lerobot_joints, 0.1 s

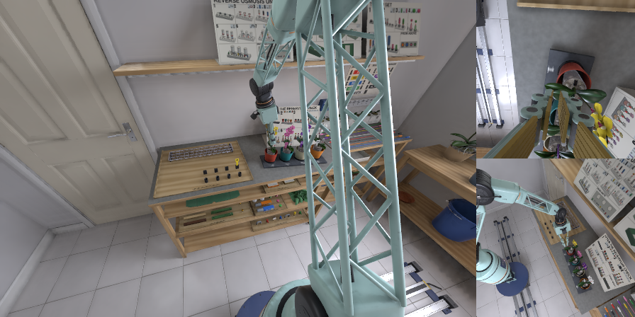R joints 8 35 101 -25 45 105, 789 -202 207, -1 -30 -96, 100 -8 2, 11. Torso joints 155. Camera 61 190 744, 74 -18 -65, -24 -97 0
{"j1.pos": 7.6, "j2.pos": 35.2, "j3.pos": 100.9, "j4.pos": -24.6, "j5.pos": 44.8, "j6.pos": 105.0, "grip.pos": 6, "t1.pos": 155.1}

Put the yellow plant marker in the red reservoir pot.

{"j1.pos": 3.8, "j2.pos": 36.4, "j3.pos": 101.5, "j4.pos": -24.5, "j5.pos": 44.8, "j6.pos": 107.8, "grip.pos": 6, "t1.pos": 154.9}
